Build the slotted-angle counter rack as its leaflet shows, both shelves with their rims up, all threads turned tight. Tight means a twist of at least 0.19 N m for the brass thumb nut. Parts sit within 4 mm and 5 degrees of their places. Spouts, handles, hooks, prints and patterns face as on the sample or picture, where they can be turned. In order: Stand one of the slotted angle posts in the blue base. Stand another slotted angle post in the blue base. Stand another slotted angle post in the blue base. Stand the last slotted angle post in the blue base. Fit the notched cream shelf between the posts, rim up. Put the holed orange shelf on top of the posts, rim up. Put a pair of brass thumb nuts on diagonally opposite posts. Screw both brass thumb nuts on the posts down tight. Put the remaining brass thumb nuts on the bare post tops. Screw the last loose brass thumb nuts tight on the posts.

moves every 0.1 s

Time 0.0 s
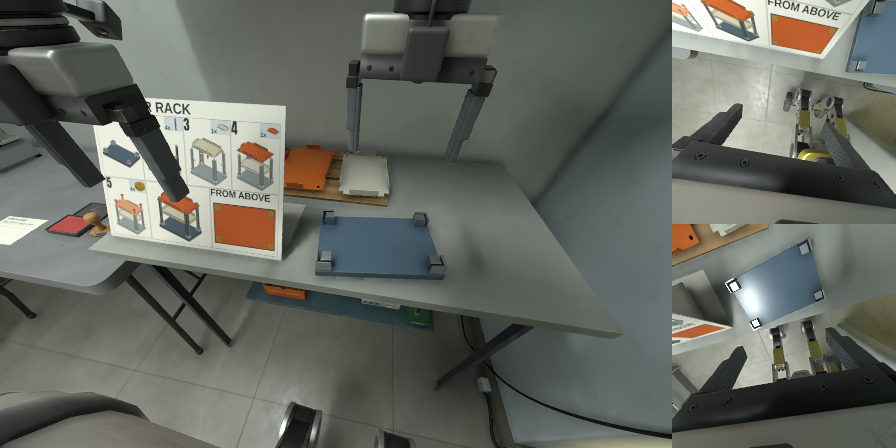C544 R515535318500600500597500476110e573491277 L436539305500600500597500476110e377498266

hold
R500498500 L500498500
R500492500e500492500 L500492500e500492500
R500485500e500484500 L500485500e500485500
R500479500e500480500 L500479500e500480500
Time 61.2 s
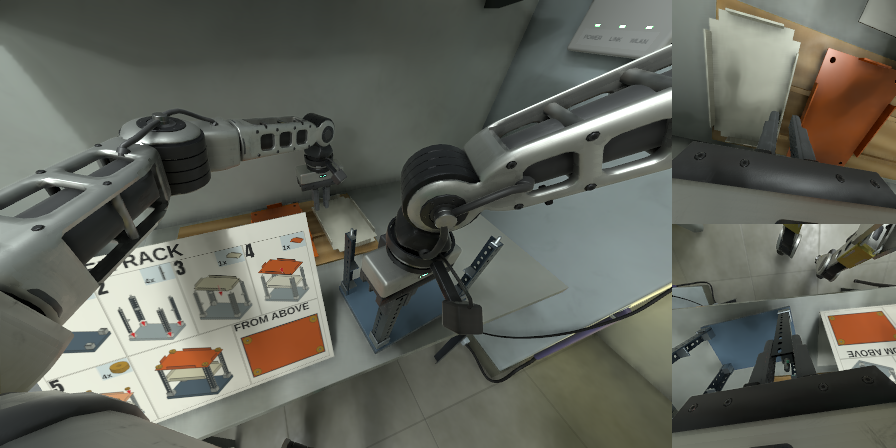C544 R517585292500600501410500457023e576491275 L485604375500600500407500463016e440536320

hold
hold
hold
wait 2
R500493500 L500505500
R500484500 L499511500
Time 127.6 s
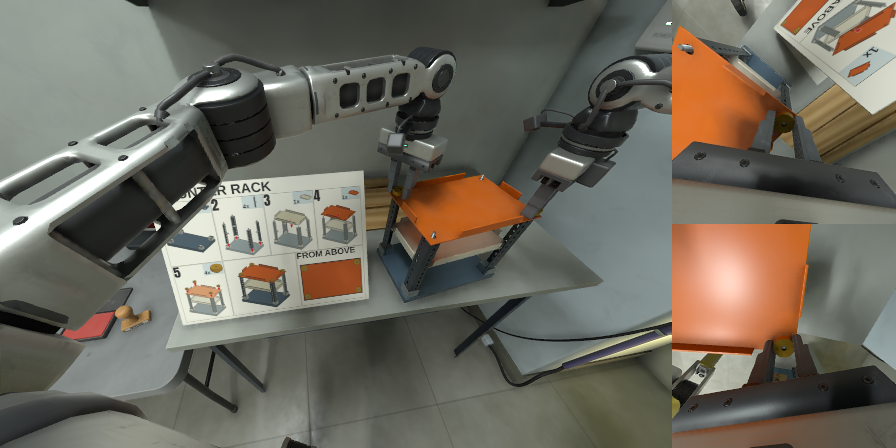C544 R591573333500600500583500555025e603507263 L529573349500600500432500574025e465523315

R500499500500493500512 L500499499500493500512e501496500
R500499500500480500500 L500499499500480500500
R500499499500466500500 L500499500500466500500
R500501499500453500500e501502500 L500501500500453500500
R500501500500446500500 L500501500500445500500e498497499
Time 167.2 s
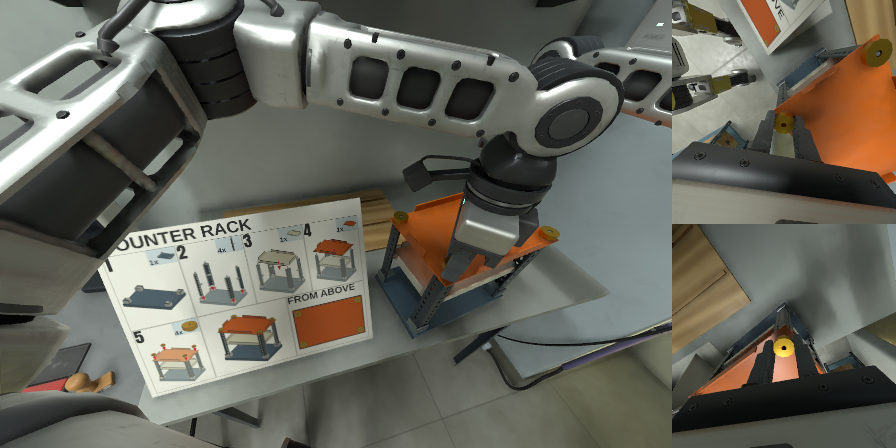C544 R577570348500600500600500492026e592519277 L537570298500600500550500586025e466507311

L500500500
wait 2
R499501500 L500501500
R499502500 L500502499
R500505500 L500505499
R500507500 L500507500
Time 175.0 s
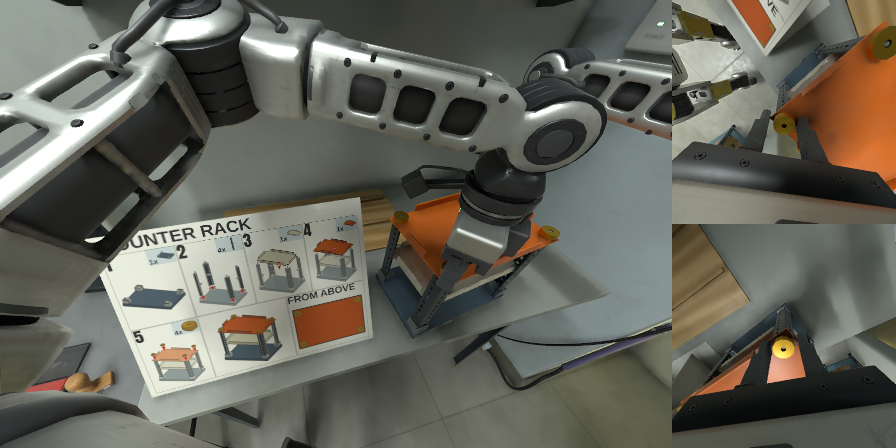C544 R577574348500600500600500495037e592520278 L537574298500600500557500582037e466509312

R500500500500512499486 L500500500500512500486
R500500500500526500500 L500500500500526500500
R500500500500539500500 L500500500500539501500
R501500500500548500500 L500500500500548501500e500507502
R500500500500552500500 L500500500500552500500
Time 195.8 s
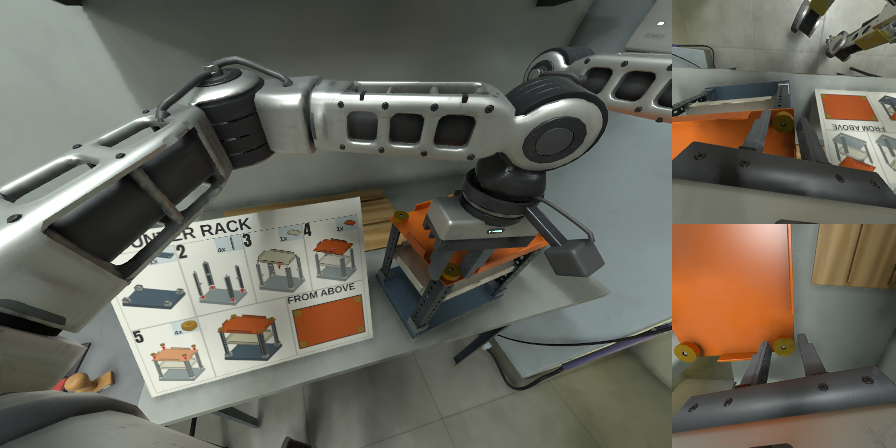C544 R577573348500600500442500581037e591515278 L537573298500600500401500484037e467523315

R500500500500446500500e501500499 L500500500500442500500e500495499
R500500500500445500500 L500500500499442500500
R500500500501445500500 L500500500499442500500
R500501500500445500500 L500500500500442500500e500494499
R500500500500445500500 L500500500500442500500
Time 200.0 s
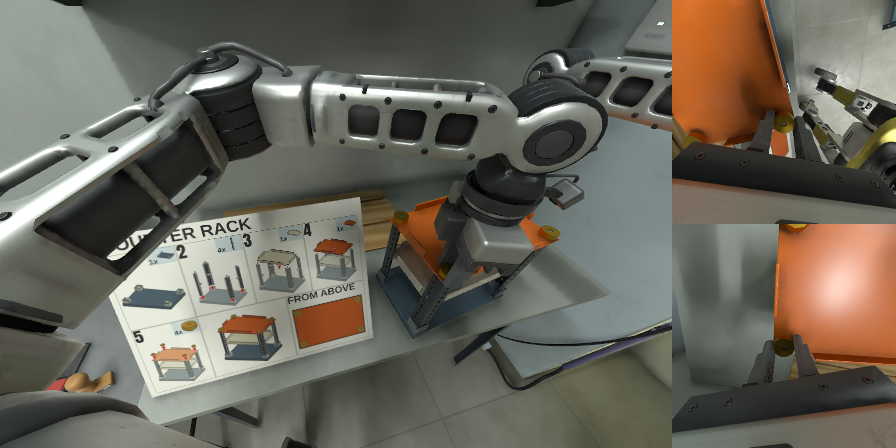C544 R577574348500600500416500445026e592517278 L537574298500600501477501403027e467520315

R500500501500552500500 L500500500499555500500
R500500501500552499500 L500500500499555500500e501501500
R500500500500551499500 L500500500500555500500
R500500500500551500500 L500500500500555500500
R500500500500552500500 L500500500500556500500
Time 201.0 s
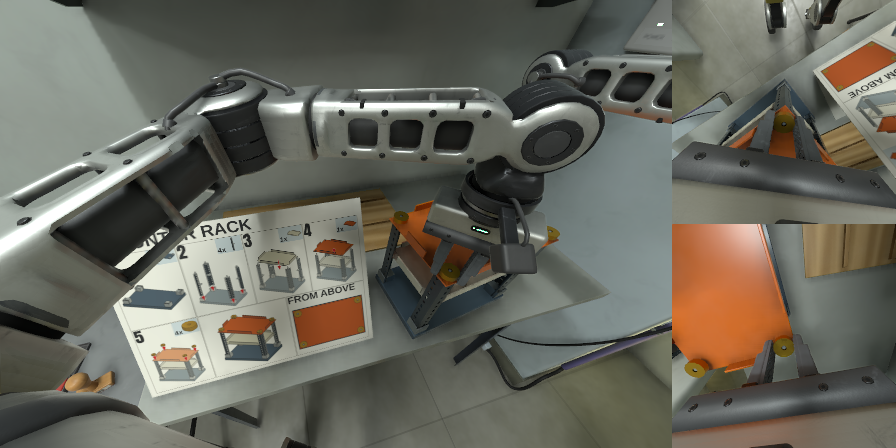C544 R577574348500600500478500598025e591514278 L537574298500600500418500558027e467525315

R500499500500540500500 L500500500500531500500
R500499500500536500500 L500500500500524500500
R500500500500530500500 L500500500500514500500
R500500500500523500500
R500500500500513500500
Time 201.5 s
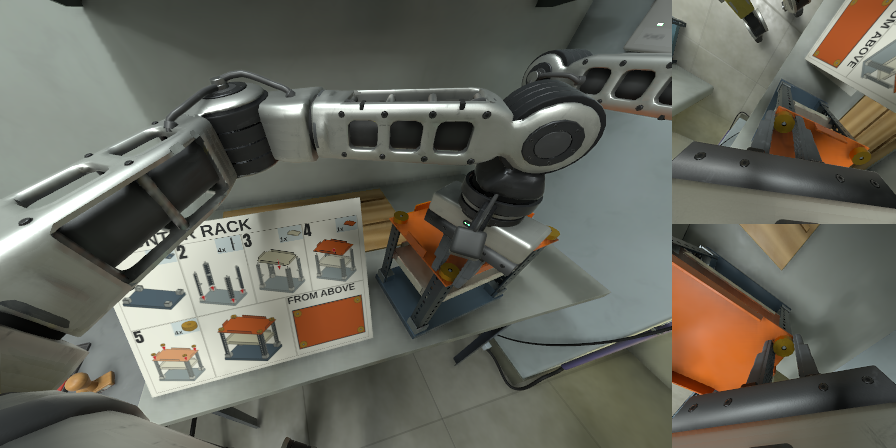C544 R577574348500600500537500593027e590513278 L537574298500600500443500582026e467526315

hold
hold
R500500500500502500490
R500500500500505500500
R500500500500508500500
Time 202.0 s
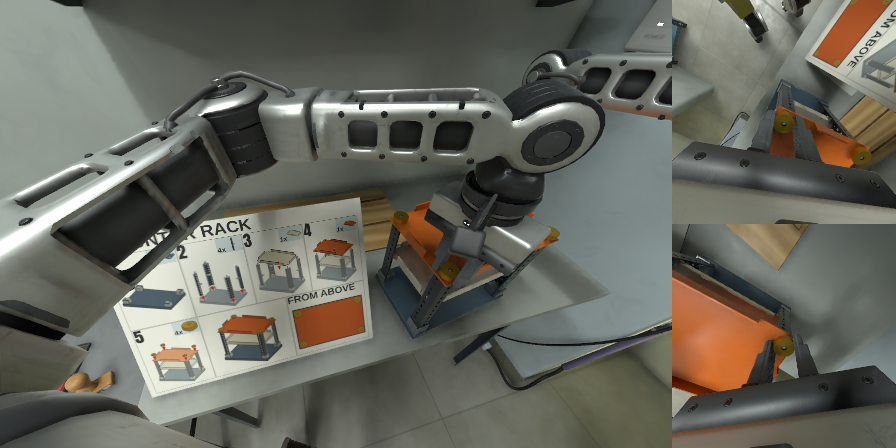C544 R577574348500600500544500590026e590513278 L537574298500600500443500582026e467526315

R500500500500510500500
R500500500500510500500
R500500500500510500500
R500500500500510500500
R500500500500511500500
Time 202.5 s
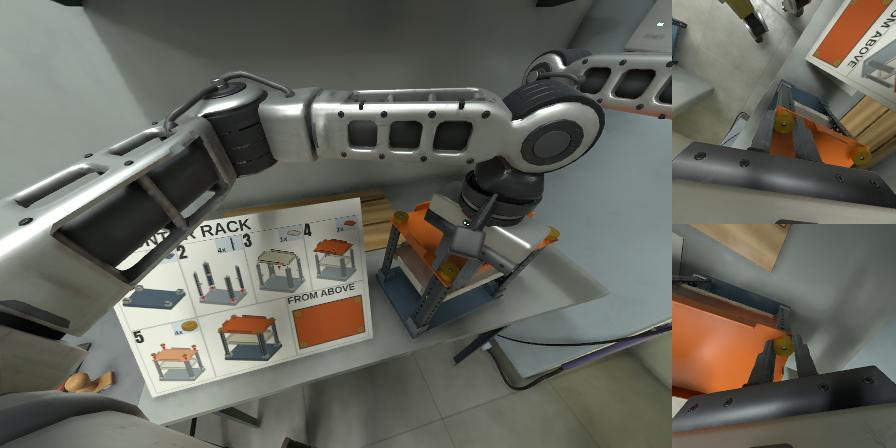C544 R577574348500600500560500580025e590513278 L537574298500600500443500582026e467526315

R500500500500512500500
R500500500500498500500 L500500500500500500500
hold
hold
hold
hold
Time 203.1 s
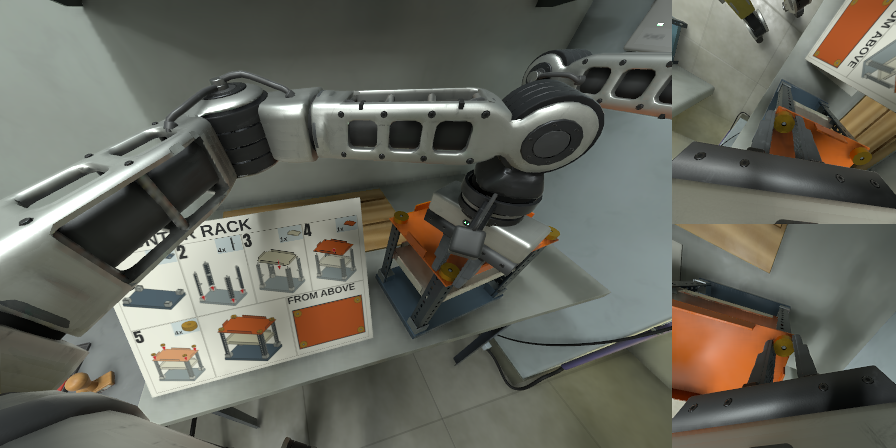C544 R577574348500600500562500578025e590513278 L537574298500600500443500582026e467526315

R500500500500499500517 L500500500500500500516
hold
hold
R500500500500499500500
hold
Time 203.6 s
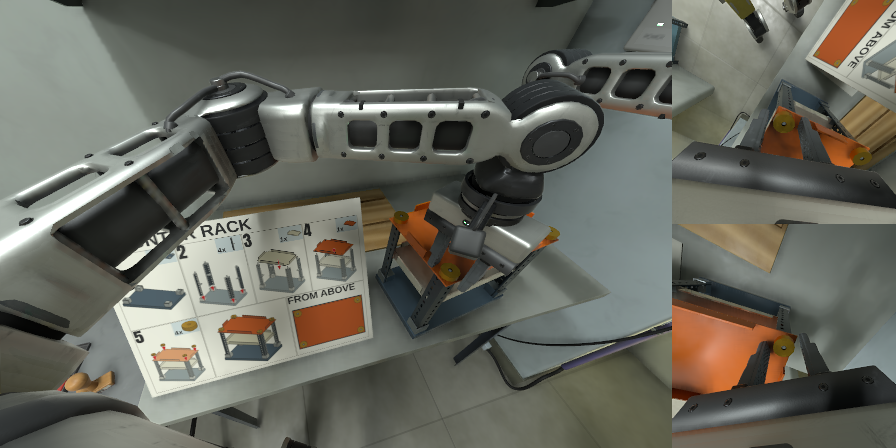C544 R577574348500600500561500579042e590513278 L537574298500600500443501582042e467526315

hold
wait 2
R500496500500500500504 L500496500500500500504
R500490499 L499491500
R502484497500498500500 L497485498500499500500
R505480494500495500500 L493480497500496500500
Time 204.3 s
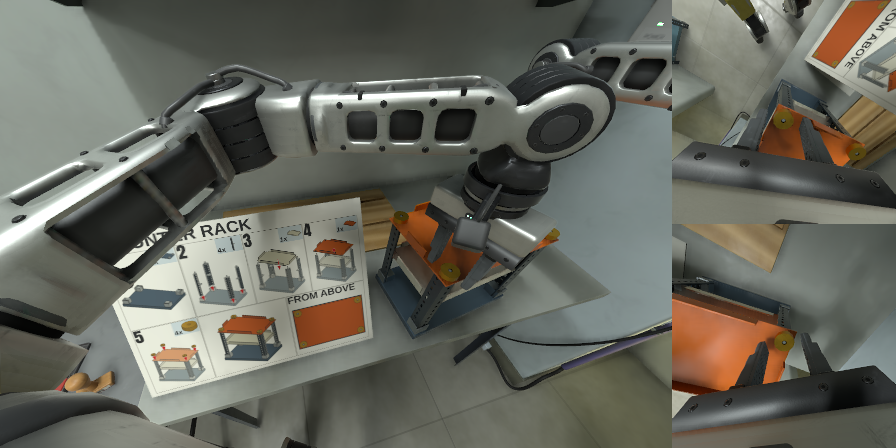C544 R577570348500600500560500580046e590511277 L536570298500600500443501582046e467524315

R509478489500490500500 L487478494500491500500
R513478483500486500500 L482479490500486500500
R517481478500483500500 L476482486500481500500
R518484474500480500500 L473486484500478500500
R517488475500480500500 L474489484500478501500e483488502
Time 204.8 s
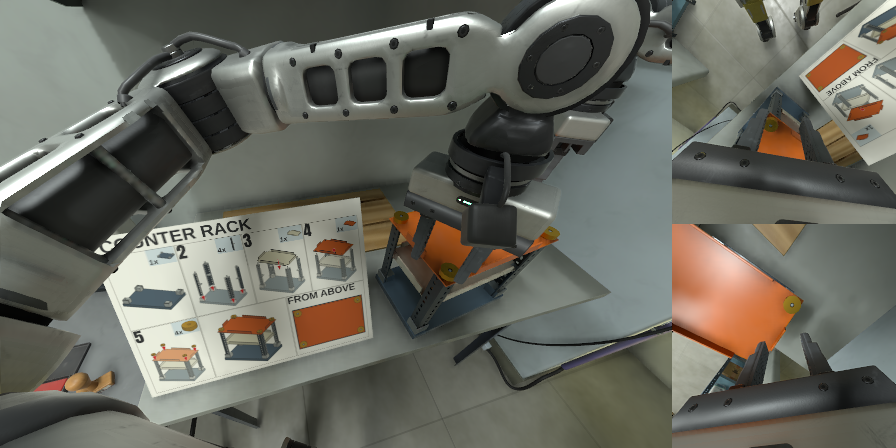C544 R585559338500600500536500593046e599506267 L525560292501600500422501562046e459519317

R514492478499482500500 L477491486499481501500
R510496484499486500500 L484495491499487500500
R505499490500490500500 L490498495500492500500
R502500495 L495499497
L499499499
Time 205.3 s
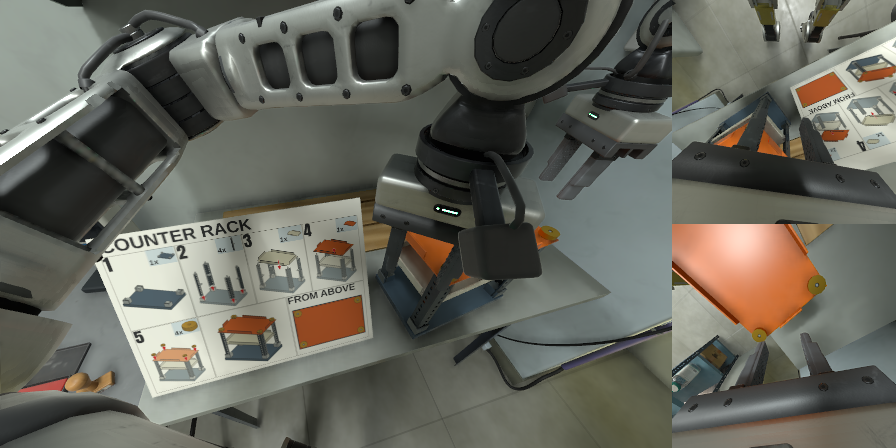C544 R589557330500600500513500599046e605506259 L517557287501600500410501543046e453516317

hold
hold
hold
hold
hold
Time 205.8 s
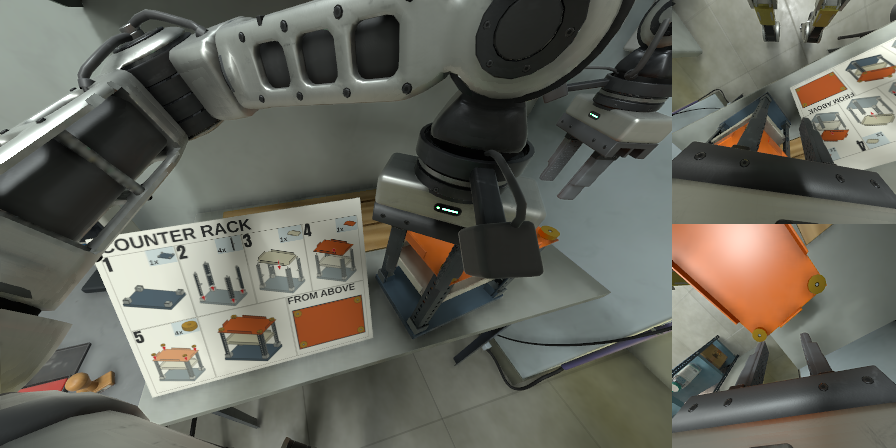C544 R589557330500600500514500599046e605506260 L518557287501600500410500543046e453515317

hold
hold
hold
hold
hold
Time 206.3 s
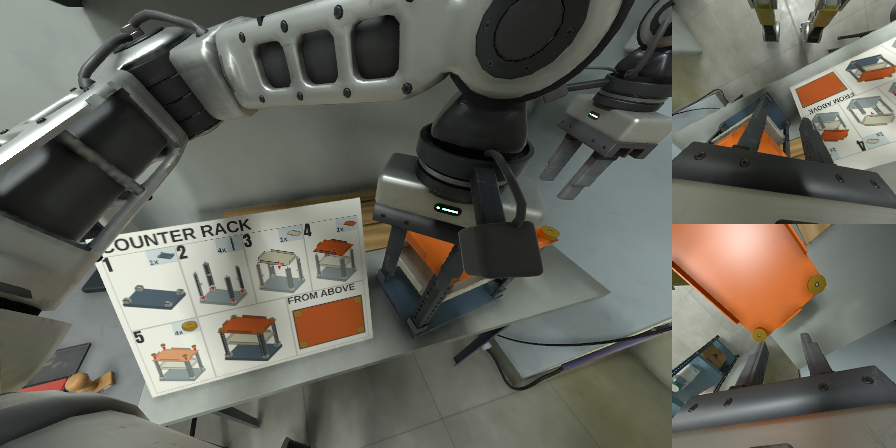C544 R589557330500600500514500599046e605506260 L518557287501600500410500543046e453515317

done
